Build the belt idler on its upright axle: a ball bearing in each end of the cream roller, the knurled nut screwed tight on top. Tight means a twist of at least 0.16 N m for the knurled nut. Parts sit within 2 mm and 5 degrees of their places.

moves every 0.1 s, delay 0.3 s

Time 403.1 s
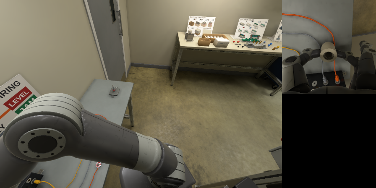C547 R396676227500600500463500407042t500465658i530601674m500530660r470600674e460548278

R511487550
R511490552
R511492553
R511493553
R511494553
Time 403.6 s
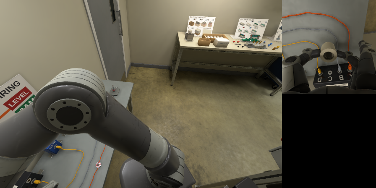C547 R400667246500600500464500407042t500465658i530600675m500530660r470597676e471540286

R511495553
R511495553
R511495553
R511494553
R511494553
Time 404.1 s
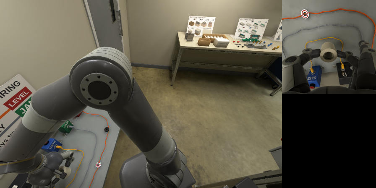C547 R406663276500600499464499407042t500465658i530600675m500530660r470597676e484535295

R511495553
R511495553
R511495554
R511495553
R511495553
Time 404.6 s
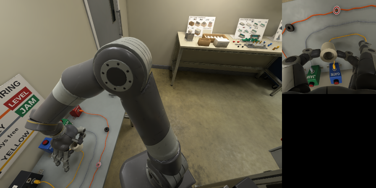C547 R413660305500600499464499407042t500465658i530600675m500530660r470597676e493533301

R511494553
R511494553501501500500
R511495552
R511495553
R511495553
